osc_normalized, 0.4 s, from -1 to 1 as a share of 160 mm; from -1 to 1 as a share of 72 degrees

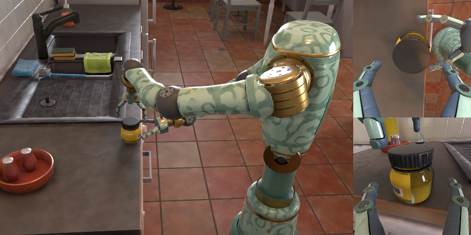R 481 0 39, 74 66 -11, 66 -75 0, 83, tips 0 -49 96, 0 49 97. L 500 22 98, 8 -2 -100, -93 -37 -6, 78, tips 0 45 96, 0 -44 97. Camera -16 915 744, 31 -79 -53, -92 -39 3

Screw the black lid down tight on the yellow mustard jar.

[-0.187, -0.160, 0.101, 0.000, 0.000, 0.000, -1.00, 0.000, 0.000, 0.000, 0.000, 0.000, 0.000, -0.128, 0.040, 0.190, -0.090, -0.150, 0.191, -0.87, 0.000, 0.000, 0.000, 0.000, 0.000, 0.000]
